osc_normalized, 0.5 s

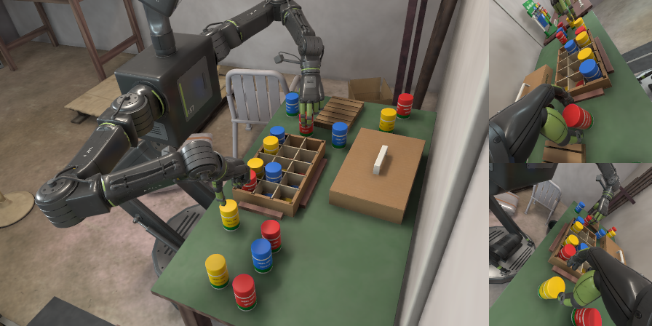R 335 -258 117, 0 0 -100, 4 100 0, 55, tips 15 11 125, 24 82 125, 6 82 125, -10 40 66, -21 39 59. L 385 182 72, 1 0 -100, -34 94 0, 58, tips 15 -10 124, 24 -83 125, 6 -83 125, -10 -40 66, -21 -39 60. Base. Camera 750 -857 821, -39 65 -65, 89 44 -10

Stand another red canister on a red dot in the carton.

[0.000, 0.000, 0.000, 0.000, 0.000, 0.000, -0.21, 0.001, -0.007, 0.000, 0.000, 0.012, 0.000, 0.000, 0.013, 0.000, 0.000, 0.000, 0.000, 0.000, 0.000, 0.000, -0.001, -0.001, -0.007, 0.000, 0.000, 0.000, -0.01, 0.000, -0.033, 0.000, 0.000, 0.029, 0.000, 0.000, 0.029, 0.000, 0.000, 0.000, 0.000, 0.000, 0.000, 0.000, 0.000, 0.000, 0.000]
